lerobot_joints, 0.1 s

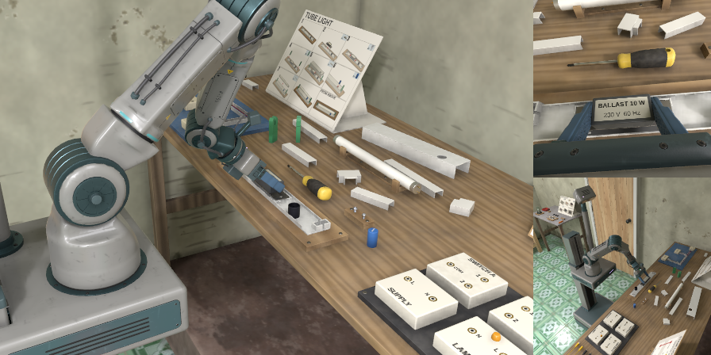R joints 2 46 45 131 54 -59 142, 520 211 888, 72 -2 -69, -4 -100 0, 76. Torso joints 536. Base. Camera -136 -902 1528, 45 78 -44, 87 -50 1
{"j1.pos": 2.5, "j2.pos": 45.9, "j3.pos": 44.5, "j4.pos": 131.1, "j5.pos": 54.4, "j6.pos": -58.7, "j7.pos": 142.1, "grip.pos": 69, "t1.pos": 536.2, "forward.pos": 0.0, "left.pos": 0.0, "turn_left.pos": 0.0}

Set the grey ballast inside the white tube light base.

{"j1.pos": 1.5, "j2.pos": 46.7, "j3.pos": 43.8, "j4.pos": 131.3, "j5.pos": 52.8, "j6.pos": -61.4, "j7.pos": 143.6, "grip.pos": 60, "t1.pos": 536.2, "forward.pos": 0.0, "left.pos": 0.0, "turn_left.pos": 0.0}
